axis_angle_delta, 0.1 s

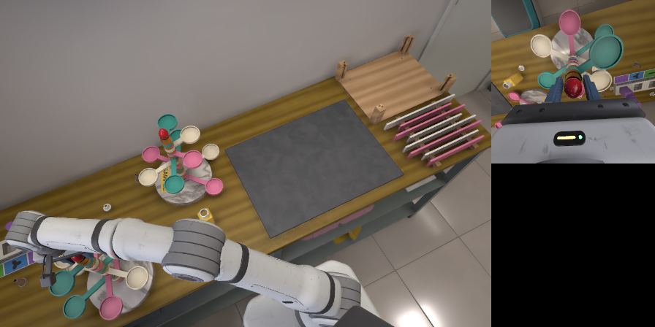R 436 542 304, 0 0 -100, 14 99 0, 39. Base. Camera 33 199 1193, 46 -17 -87, -42 -91 -5

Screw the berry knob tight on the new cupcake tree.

position: 0.0 0.0 0.0; rotation: 0.00 0.00 1.00 29.0
